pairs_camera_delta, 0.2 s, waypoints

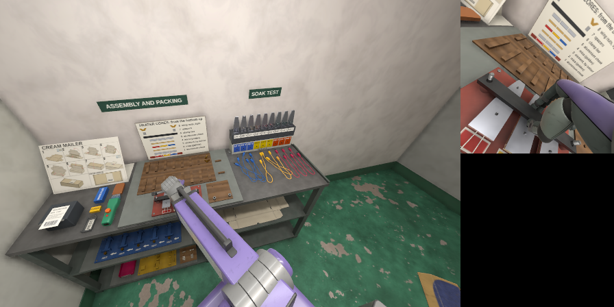R -307 234 928, 0 78 62, -24 -61 76, 18, tips 15 29 122, 23 62 123, 7 63 122, -8 28 65, -17 31 57. Base. Camera 1618, 0 -78 -62

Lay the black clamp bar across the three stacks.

position x=+0 y=+0 z=-1 rotation rx=+0.0 ry=-0.2 rz=+0.0 grip=-12 thumb thumb_x=-1 thumb_y=-1 thumb_z=+0 middle middle_x=+0 middle_y=+1 middle_z=+0 little little_x=+0 little_y=+0 little_z=+1 | base forward=+0 left=+0 turn_left=+0.0
